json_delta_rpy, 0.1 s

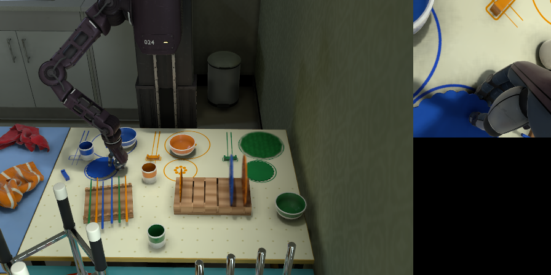R 298 -187 21, 0 -55 -84, 0 84 -55, 9, tips 12 31 104, 20 54 105, 5 52 106, -8 36 48, -18 35 43. Base. Camera 1623 184 1177, -79 0 -61, -1 100 1

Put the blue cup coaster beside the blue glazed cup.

{"arm": {"position": {"x": -0.7, "y": -0.3, "z": 0.6}, "rotation": {"roll": 3.0, "pitch": -0.4, "yaw": -0.2}, "grip": 0.45, "thumb": {"thumb_x": -0.1, "thumb_y": -2.4, "thumb_z": -0.1}, "index": {"index_x": -0.5, "index_y": 1.6, "index_z": -0.4}, "middle": {"middle_x": -0.1, "middle_y": -1.6, "middle_z": 0.2}}}
